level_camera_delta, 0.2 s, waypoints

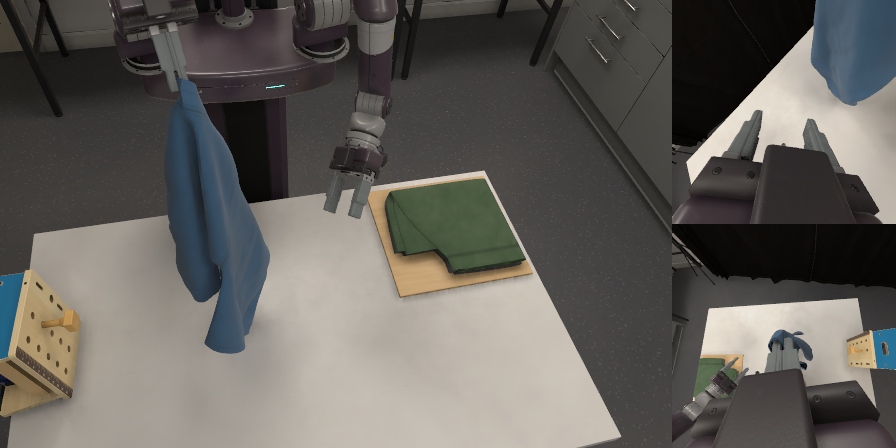R -188 481 587, 26 74 -62, -93 2 -36, 3. L 57 847 668, -25 54 -80, -67 50 55, 60. Base. Camera 1139, 4 80 60, 100 -5 0

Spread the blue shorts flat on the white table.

R501502500504510490502 L479500514499503519500 B500500500
